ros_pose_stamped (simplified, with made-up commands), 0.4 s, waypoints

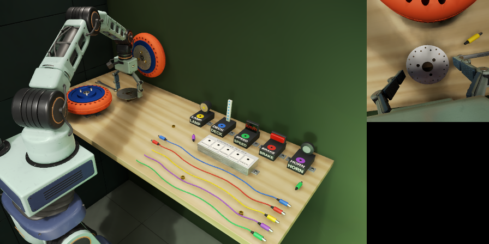R 596 317 903, 0 0 -100, -7 100 0, 138. Base. Camera -281 -752 1621, 65 53 -55, 64 -77 1
pose: {position: {x: 0.5961, y: 0.3168, z: 0.9028}, orientation: {x: 0.034, y: -0.999, z: -0.001, w: 0.001}}
gripper: {position: 0.1379}
base: {forward: 0.0000, left: 0.0000, turn_left: 0.000}

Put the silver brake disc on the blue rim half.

pose: {position: {x: 0.5960, y: 0.3170, z: 0.9026}, orientation: {x: 0.028, y: -1.000, z: -0.002, w: -0.002}}
gripper: {position: 0.1139}
base: {forward: 0.0001, left: 0.0001, turn_left: 0.000}
